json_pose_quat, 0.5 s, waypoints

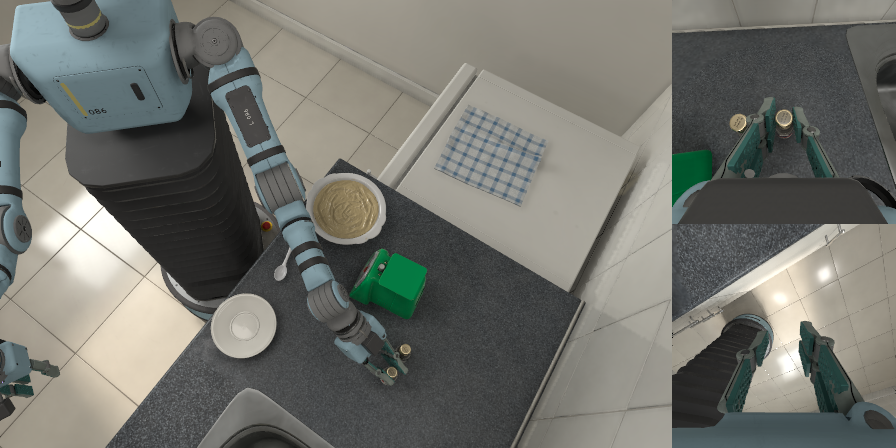R 553 -212 188, 0 0 -100, 29 -96 0, 40. L 648 447 94, 53 47 -70, 66 -75 0, 21. Camera 757 306 1106, -41 8 -91, 18 98 1
{"right": {"position": [0.553, -0.212, 0.188], "rotation": [0.001, 0.989, 0.148, 0.000], "gripper": 0.040}, "left": {"position": [0.648, 0.447, 0.094], "rotation": [0.135, -0.864, -0.326, -0.360], "gripper": 0.021}}

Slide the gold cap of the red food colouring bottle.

{"left": {"position": [0.651, 0.441, 0.092], "rotation": [0.135, -0.864, -0.325, -0.360], "gripper": 0.000}}
